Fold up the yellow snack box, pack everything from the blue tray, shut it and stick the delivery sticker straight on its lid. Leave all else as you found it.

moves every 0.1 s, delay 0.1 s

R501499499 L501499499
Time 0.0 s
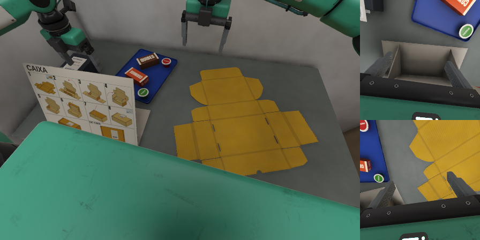C561 R518577362500600499596500472110e595534311 L414593356500600499596500473110e348551292

R501498499 L501497499
R501495498e498496501 L500494499e501495501
R500490498e499491501 L500489498e500490501
R500484498e498486501 L501485498e500485501
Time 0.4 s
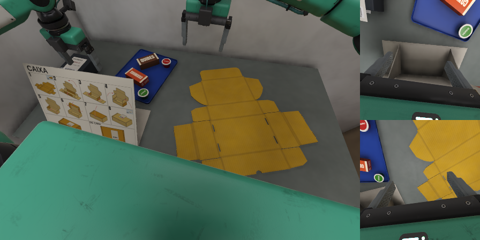C561 R518577362500600499596499472110e595534311 L413593356500600499596500473110e348551292

R501481498e498483501 L501481498e501481502
R501477499e498480501 L501476499e501479502
R501473499e498476501 L501472499e501477502
R501471499e498475500 L501471499e501476502
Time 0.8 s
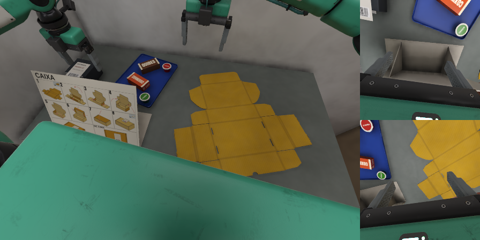C561 R518577362500600499596499472110e595535311 L414592356500600499596500473110e348552292

R501474498e498478501 L501474499e501477502
R500477498e498480501 L500477499e501478502
R500478499e498479501 L500478499e501478501
R501478499e498478501 L501477498e501478501
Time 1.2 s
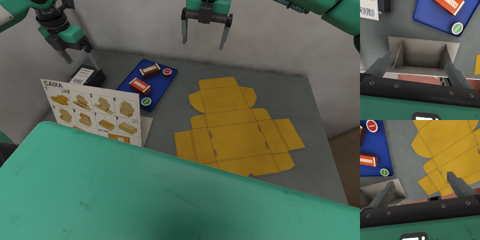C561 R518576362500600499596499472110e595534311 L413591356500600499596500473110e348552292

R501477498e499479501 L501477498e501478502
R501476498e499478501 L501476498e501477502
R501476499e498478501 L501476499e501476502
R501477499e498478501 L501476499e501476502
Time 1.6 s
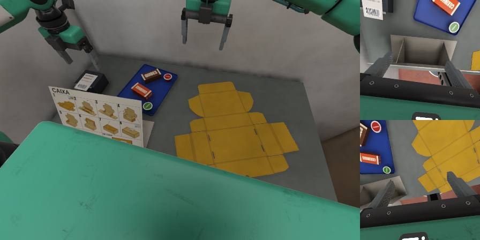C561 R518576362500600499596499472110e595534311 L414592356500600499596500473110e348552292

R501477498e498478501 L501476499e501477502
R501476498e498478501 L500477498e501478501
R501476498e498478501 L500476498e501477501
R501477498e498479501 L501477498e501477502
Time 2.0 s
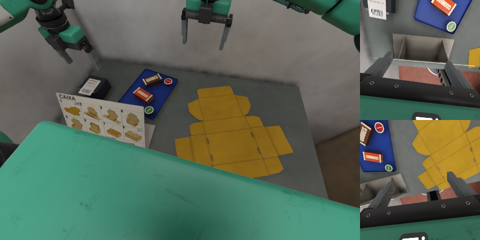C561 R518576362500600499596499472110e595534311 L413592356500600499596500473110e348552292

R501478498e498480501 L501478499e501478502
R501478499e498480501 L501478499e501479502
R500478499e498480501 L501478499e501479502
R500477498e498479501 L501476498e501478502
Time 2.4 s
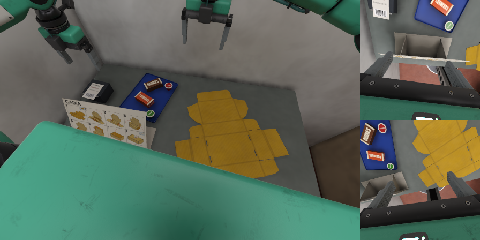C561 R518576362500600499596499472110e595534311 L413592356500600499596500473110e348552292

R501477498e498478501 L501476498e501477502
R501477498e498478501 L501476498e501477502
R501478498e498479501 L501478499e501477502
R501481499e499481501 L501481499e501478501
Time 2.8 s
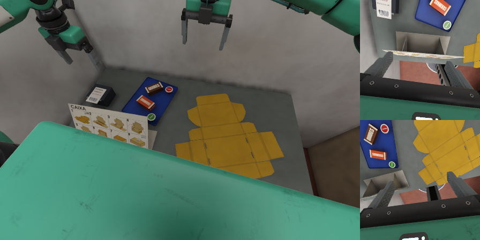C561 R518576362500600499596499472110e595534311 L414592356500600499596500473110e348552292

R501486499e499485501 L501486498e500481501
R501491498e499491501 L501490498e500489501
Le501496502
hold
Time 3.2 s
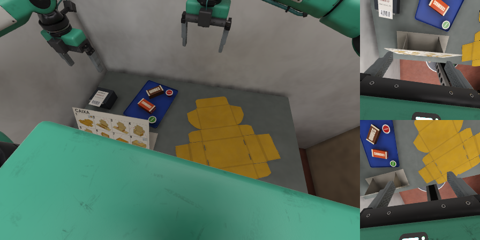C561 R518578362500600499596499472110e595534311 L414594356500600499596500473110e348551292

R501498499
hold
hold
hold
B498495503
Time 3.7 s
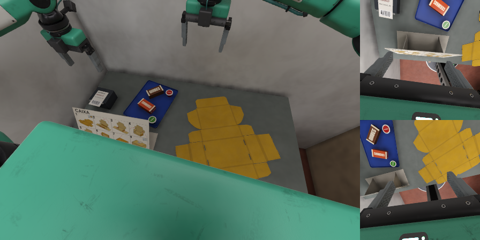C561 R518578362500600499596499472110e595534311 L414593356500600499596500473110e348551292

B493486507
B488475513
B484465518
B481456523
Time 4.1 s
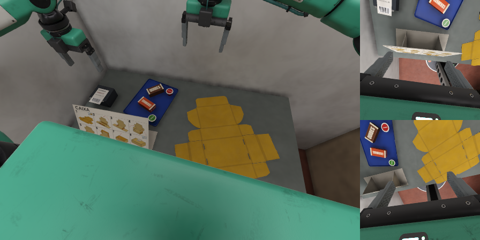C561 R519578361501600499596499472110e597534309 L414594355500600498596499473110e350551290

B478450526
B476444529
B474440531
B473438532
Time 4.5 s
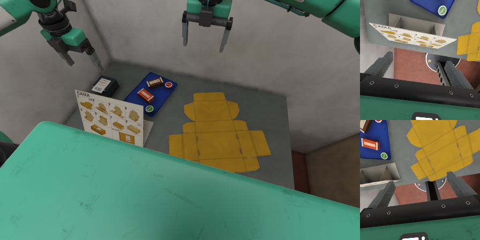C561 R519578362500600499596500472110e596534310 L414593356500600499596500473110e348551292

B473438532
B474440531
B475442530
B477447527
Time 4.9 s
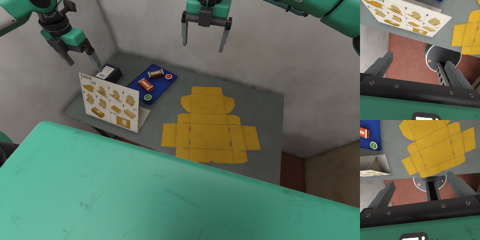C561 R518578362500600499596500472110e595534311 L414593356500600499596500473110e348551292

B480455524
B484463519
B488473514
B492483509
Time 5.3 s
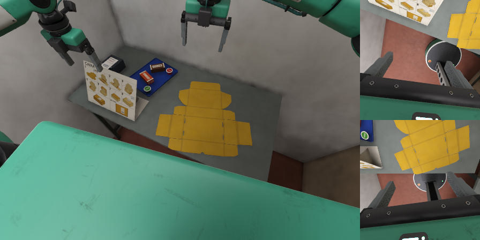C561 R518578363500600499596500472110e594534312 L413593357500600499596500473110e347551293

B496493504
hold
hold
hold
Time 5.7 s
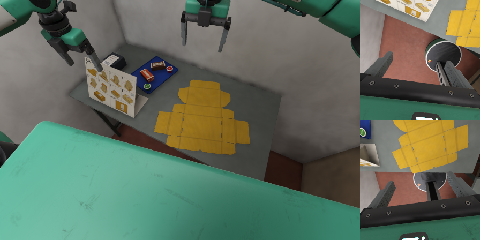C561 R518578363500600499596500472110e594534311 L413593357500600499596500473110e348551292

hold
hold
R471499496497509517500
R439497497494518535500
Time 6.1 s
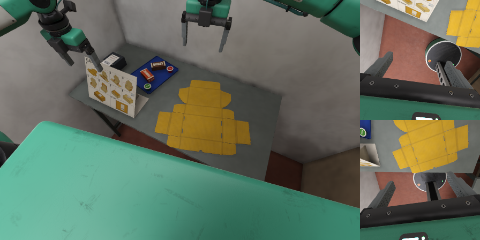C561 R518578362500600499596499472110e595534311 L414593356500600499596500473110e348551292

R426489500490523543500
R430477502486525543497 L500500500
R438465505482527543500
R449458509479527542500
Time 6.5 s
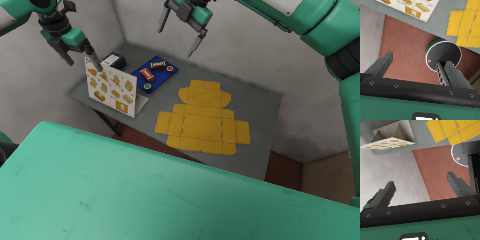C561 R491573362447585495571540442107e594550313 L414593356500600499596500473110e348551292

R460452515476527541500
R471450521474526540500 L505499496500501500496
R482449528472526539500 L527500489500507500500
R493451534470525538497 L551501481501513501496
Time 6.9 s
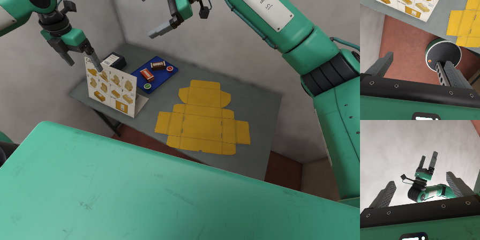C561 R472555369409541503515540410107e591565313 L414593356500600499596500472106e348551292

R505454539469524538500 L564501477501516501500
R516460542468523537500e499515497 L566501477501516500495
R525468545467522537500e505505497 L565501476501516500500e530491545
R531476547467522537500 L564501475501516500496e537489548
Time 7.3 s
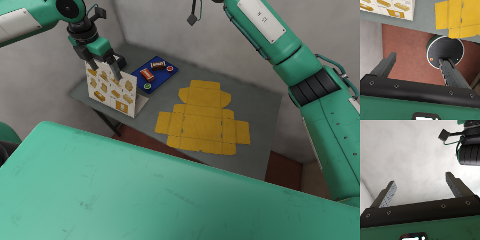C561 R473537386404496529471493404104e590574312 L438594348499600500588501453097e356549306

R538486547466521536500 L564501475501517500500e544490550
R544494546466520536497 L565502476501517500496e548492550
R552506545467521536500 L565504476500516500500e556494549
R557519544466522536500 L565506475500516500496e561495546
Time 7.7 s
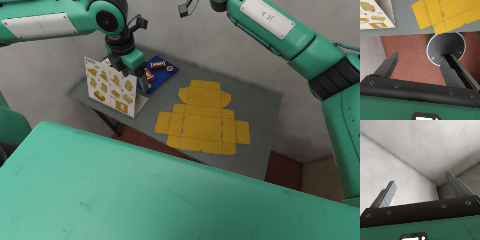C561 R487530406427474563466433433101e598561311 L464595338498600502574503433089e373545327

R557531538467521534500 L563509477501516500500
R555539533467521533500 L563513477501517500496
R553547525468522532500 L561520477501517500500
R551553517469522530497 L556528479501516500496
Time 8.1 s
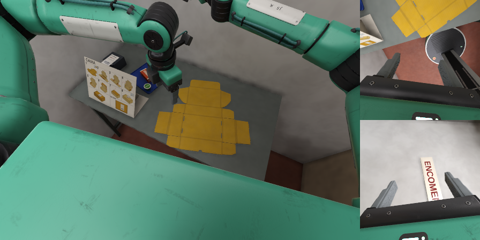C561 R510542423463483591496402481101e601554310 L491599328498600503556504417081e401543344

R547558508470522529500e501516499 L549539481501516499500e559520516
R543561500471522527500e500517499 L543549484501516499495
R538563492472522525500e500521498 L534555487501516500500
R534564485473522524500e500521498 L528559490501516500496
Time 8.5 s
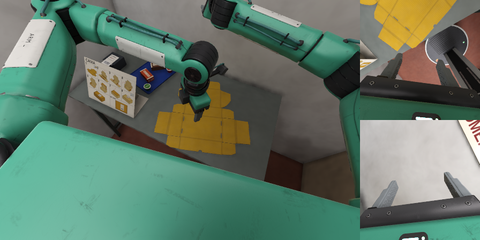C561 R530566427495517598538409518098e601560309 L511615320499600505535505406072e427551352

R530564478473523522500 L523562492501517500500
R526562471473523520497 L521563493501517500496
R522561464472524518500 L520564493501516500500
R520558459472524516500 L519564493501516500496e525534493
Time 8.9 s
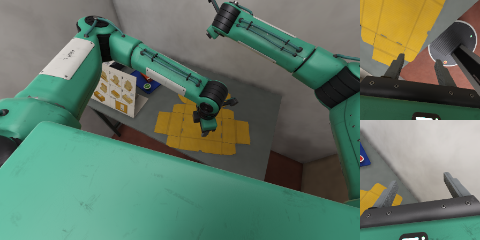C561 R543594419513555582573438529095e602569308 L522641316499600506511506401064e441566352

R516554453471524514500 L519563493501516500500e525533491
R514551447470524512500 L518560494502515500500e524533489
R510545442470523510500 L511537496501510499500e514521492
R507542438470523510497 L503514498
